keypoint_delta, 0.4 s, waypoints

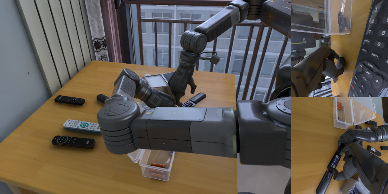R 134 520 715, 24 95 20, -72 31 -62, 39, tips 15 8 118, 16 80 118, 6 44 74, -10 40 66, -21 39 59. L 71 560 668, 49 76 43, -66 0 75, 17, tips 12 -26 124, 14 -70 125, 6 -45 63, -10 -43 56, -22 -41 51. Base. Camera 573, -3 58 82, 100 5 0

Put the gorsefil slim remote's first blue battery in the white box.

R499500499502498503495501497t500500500i499510499m500501499r500500500l501500499 L500505499508502488488502511t508462484i507538483m500500500r500501500l500500500 B500500500
